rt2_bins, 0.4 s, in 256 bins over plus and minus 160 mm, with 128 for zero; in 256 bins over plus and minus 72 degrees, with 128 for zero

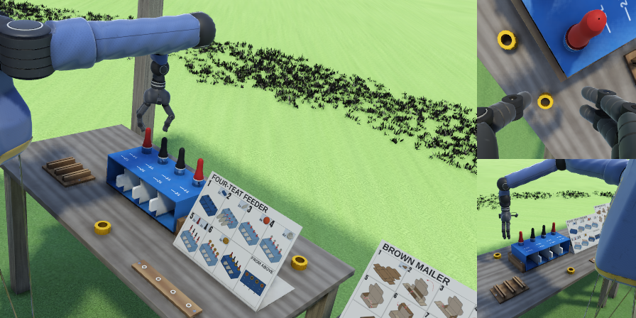R 866 -240 226, -2 1 -100, -49 87 2, 73, tips 0 -48 177, 15 47 179, -15 47 178. Base. Camera -1003 -1114 1093, 88 22 -43, 31 -94 14

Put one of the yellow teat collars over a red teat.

0 177 140 77 128 127 154 131 128 128 128 128 128 128 128 128 128 128 128 128
